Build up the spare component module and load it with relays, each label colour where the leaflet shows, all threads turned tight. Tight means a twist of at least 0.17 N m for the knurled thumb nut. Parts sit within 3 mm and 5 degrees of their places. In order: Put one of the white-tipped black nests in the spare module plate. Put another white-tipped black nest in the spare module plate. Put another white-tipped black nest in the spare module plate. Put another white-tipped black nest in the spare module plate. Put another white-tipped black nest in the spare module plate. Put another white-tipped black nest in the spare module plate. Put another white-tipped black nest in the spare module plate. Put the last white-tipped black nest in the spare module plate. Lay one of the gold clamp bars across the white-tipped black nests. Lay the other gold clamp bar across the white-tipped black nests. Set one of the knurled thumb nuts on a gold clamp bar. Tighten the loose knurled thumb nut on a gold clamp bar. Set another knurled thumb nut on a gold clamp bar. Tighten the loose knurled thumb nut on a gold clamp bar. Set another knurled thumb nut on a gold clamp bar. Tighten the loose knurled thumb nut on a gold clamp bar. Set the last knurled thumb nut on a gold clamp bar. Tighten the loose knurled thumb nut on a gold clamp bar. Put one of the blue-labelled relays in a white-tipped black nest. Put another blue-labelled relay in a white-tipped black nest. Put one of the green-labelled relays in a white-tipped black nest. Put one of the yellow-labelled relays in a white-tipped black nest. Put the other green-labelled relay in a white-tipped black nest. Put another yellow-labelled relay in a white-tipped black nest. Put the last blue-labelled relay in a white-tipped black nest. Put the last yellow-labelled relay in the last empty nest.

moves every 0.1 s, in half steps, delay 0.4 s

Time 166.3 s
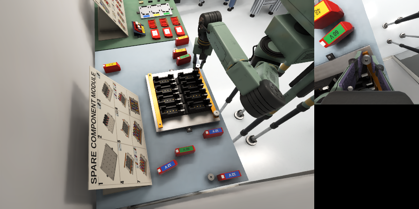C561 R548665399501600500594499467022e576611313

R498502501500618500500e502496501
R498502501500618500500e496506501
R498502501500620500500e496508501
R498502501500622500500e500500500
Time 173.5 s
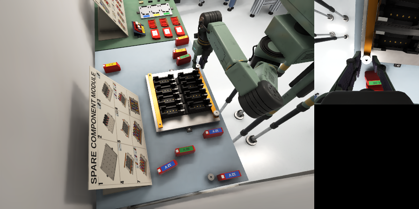C561 R548665399500600499408500461029e575612313

R500500500500382500500e498502501
R500500500498380499500e498500501
R500500500498384499500e498500501
R500500500499380502500e498502499
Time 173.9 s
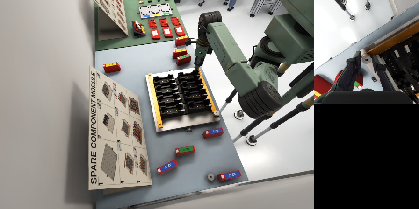C561 R548665399500600500473500404029e575612313

R500500500499384502500e506492500
R500500500500382500500e514480502
R500500500500390500490e514480502
R500500500500432500500
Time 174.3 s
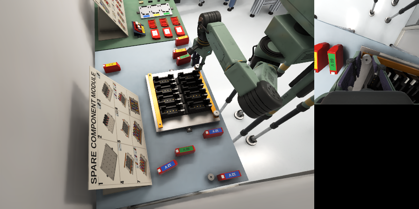C561 R548665399501600499559499419029e575612314

R500500500500478500500
hold
R498500501500508500500
R498500501502550501500
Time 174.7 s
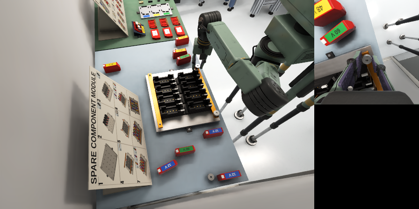C561 R548665399501600499599499489025e577609314

R498500501502596501500e461562492
R498500501502618501500
R498500501500620500500
R498500501500622500500e474540503
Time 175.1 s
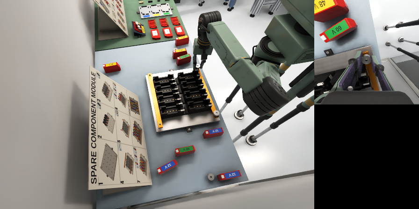C561 R548665399501600499599499487022e577608314

R498500501502620501500e493514502
R499500502502622501500e504496499
R499500502500622500500e500500500
R499500502500622500500e498504499
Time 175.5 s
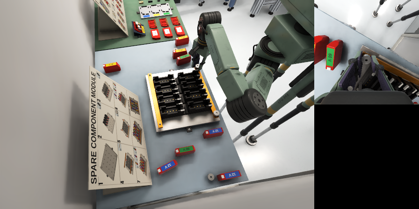C561 R548665399501600499555499417022e569621313

R499500502501618498500e501500498
R500500500501618498500e502498499
R500500500501616498500e505496497
R500500500501618498500e499506498
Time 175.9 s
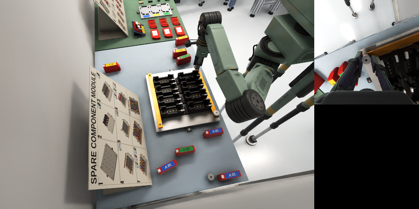C561 R548665399500600499468499405022e568622313

R500500500500620500500e496510499
R500500500500618500500e498506499
R500500500501610498500e501502498
R500500500500570500500e502498499
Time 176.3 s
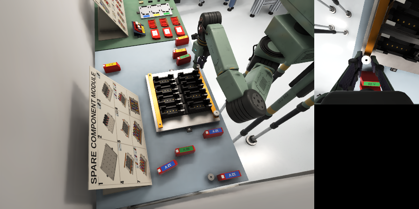C561 R548665399500600499406500466022e568622313

R500500500500524500510
R501500498500504500507
hold
R500500500
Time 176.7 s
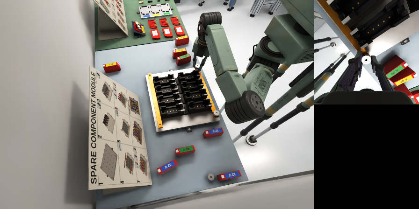C561 R548665399500600500411500546022e568624313

R499500502500492500500
R500500500500450500500
R500500500500406500500
R500500500500384500500
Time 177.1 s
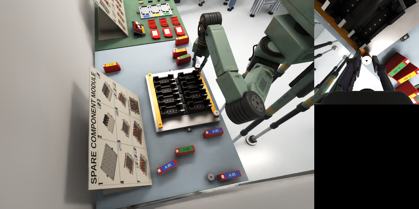C561 R548665399500600500414500550030e568624313

R500498500500382500500e524460503
R499498498500384500500e504494501
R500500500500382500500e494508500
R500502500500380500500e499500502
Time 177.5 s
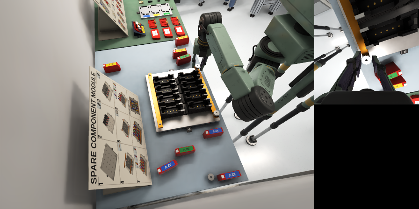C561 R548665399500600500400500504030e572617313

R500500500500380500500e502496501
R500500500500382500500e500498500
R500500500499382502500e498500501
R500500500499382502500e499500502
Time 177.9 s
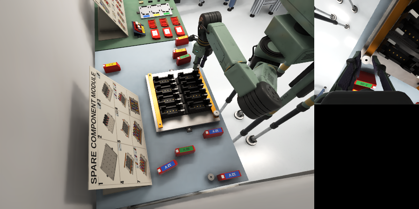C561 R548665399500600499434500425030e575613313

R500500500500382500500e498504499
R500500500500382500500e496506499
R500500500500382500500e504492501
R500500500500382500500e514478502
